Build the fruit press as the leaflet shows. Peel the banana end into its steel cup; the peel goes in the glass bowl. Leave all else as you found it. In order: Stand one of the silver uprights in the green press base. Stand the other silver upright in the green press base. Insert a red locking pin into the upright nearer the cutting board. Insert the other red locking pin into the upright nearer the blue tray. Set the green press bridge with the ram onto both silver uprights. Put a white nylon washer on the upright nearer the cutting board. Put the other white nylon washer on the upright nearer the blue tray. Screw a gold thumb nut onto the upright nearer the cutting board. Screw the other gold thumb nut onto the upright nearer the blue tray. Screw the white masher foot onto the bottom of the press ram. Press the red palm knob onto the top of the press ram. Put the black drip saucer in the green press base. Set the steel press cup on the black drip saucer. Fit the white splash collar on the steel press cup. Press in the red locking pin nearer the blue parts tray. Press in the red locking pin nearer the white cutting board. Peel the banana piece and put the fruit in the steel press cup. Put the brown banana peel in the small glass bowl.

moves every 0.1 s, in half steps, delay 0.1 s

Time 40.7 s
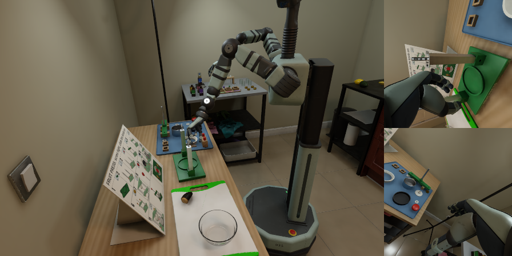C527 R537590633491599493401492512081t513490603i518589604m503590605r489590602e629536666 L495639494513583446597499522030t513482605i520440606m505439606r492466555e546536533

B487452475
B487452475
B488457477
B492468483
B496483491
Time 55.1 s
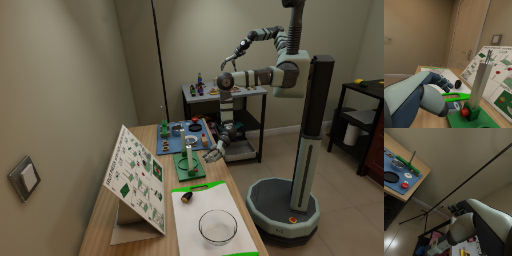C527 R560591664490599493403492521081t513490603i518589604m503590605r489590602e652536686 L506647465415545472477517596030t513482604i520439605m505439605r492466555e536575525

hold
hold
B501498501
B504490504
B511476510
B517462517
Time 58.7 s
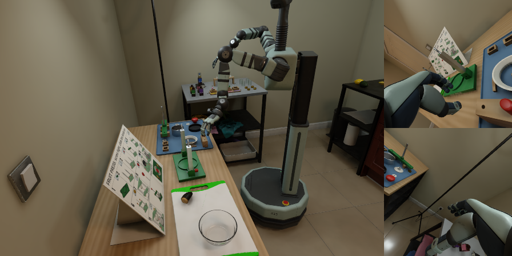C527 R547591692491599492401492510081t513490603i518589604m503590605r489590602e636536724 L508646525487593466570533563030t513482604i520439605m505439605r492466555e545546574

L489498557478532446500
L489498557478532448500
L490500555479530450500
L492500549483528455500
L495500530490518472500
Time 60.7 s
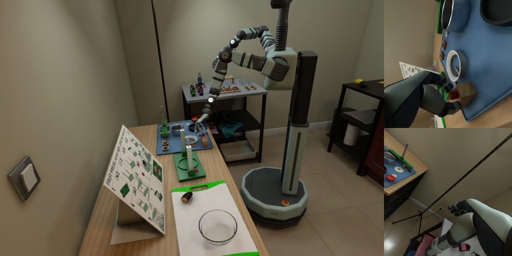C527 R546591692491599492401491510081t513490603i518589604m503590605r489590602e636537724 L505657540518583447594500533030t513482604i520439605m505439605r492466555e546553584

Lt500498500i500501500m500501500
Lt500495500i500504500m500504500
hold
Lt500496500i500504500m500504500
Lt500496500i500504500m500504500
Lt500496500i500504500m500504500
Lt500496500i500504500m500504500
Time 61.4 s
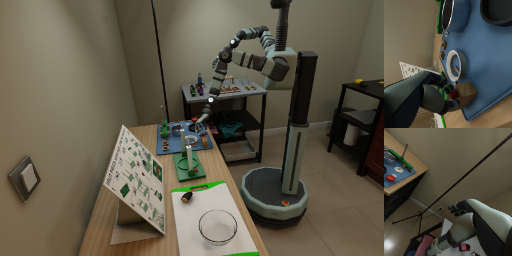C527 R547591692491599492401492510081t513490603i518589604m503590605r489590602e636536724 L505657540518583447594500533017t513475604i520446605m505446605r492466555e546552584

Lt500496500i500504500m500504500
Lt500496500i500501500m500504500
L502500498t500501500i500499500m500504500
Lm500504500
Lt500494498i499504499m500501499
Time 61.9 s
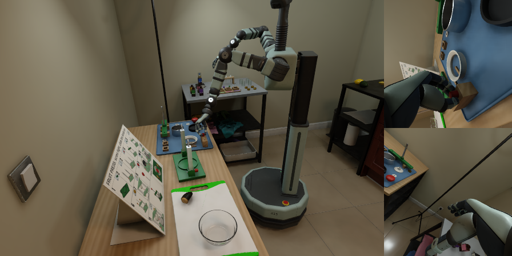C527 R547591692491599492401491510081t513490603i518589604m503590605r489590602e636536724 L505657540518583447594500533013t513474605i520446605m505450605r492466555e546552584

Lt501485496i499508498m500503498r500500498
Lt501483495i499508498m500504498
Lt501486496i499508498m500505498r500500497
Li499509497
Lm499506497r500500498
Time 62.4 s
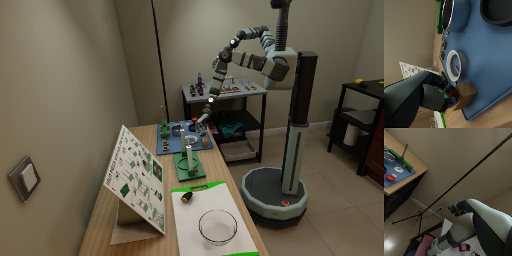C527 R547591692491599492401491510081t513490603i518589604m503590605r489590602e636536724 L505657540518583447594501533010t513471604i520446606m506450605r492466553e546552584

Lt501487495r500500498
Lt502484494i498510497m499506497r500500498
L502498498t502481493i498512496m500507497r500500498
L502482498r500500498
L500464498t502482493r500500498
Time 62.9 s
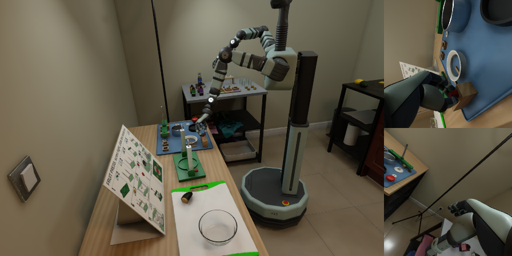C527 R546591692491599492401492510081t513490603i518589604m503590605r489590602e636537724 L505656540518583447594500533009t513471604i520446606m505451605r492466550e546552584

L500450498r500499498
L503450496
L503446492503496505500
L502446488507490509500
L502468476517478523500t503484493r500499499
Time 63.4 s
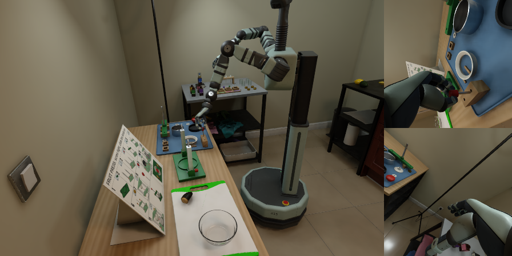C527 R547591692491599492401492510081t513490603i518589604m503590605r489590602e636536724 L505644540517584449594502535007t512470604i521448605m505452604r492465548e550540582

L501494466525468534500
L498510459528464541500
L498516457530462543500
L502516460530462543500
L504516460530464543500
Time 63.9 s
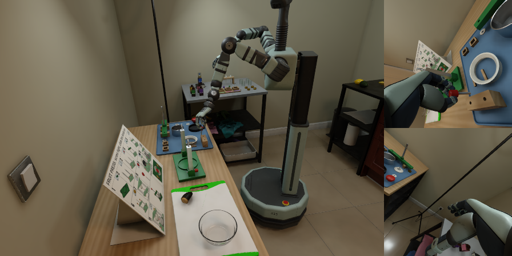C527 R546591692491599492401492510081t513490603i518589604m503590605r489590602e636537724 L504644532500596472576519563007t512469603i521448605m505452604r492464547e547539570

L504516462530464543500
L502518462530462543500
L502518462530462543500
L502518462530462543500t504484494
L504518462530462543500
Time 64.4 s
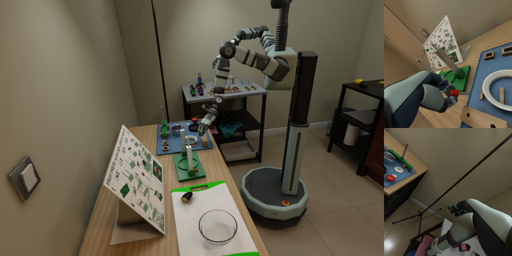C527 R547591692491599492401491510081t513490603i518589604m503590605r489590602e636537724 L503649523468594492541522588007t512469603i521448605m505452604r492464547e544545558

L503520464530462543500
L501520464530462543500
L501520464530464543500
L503520466530464543500
L501522466530462543500
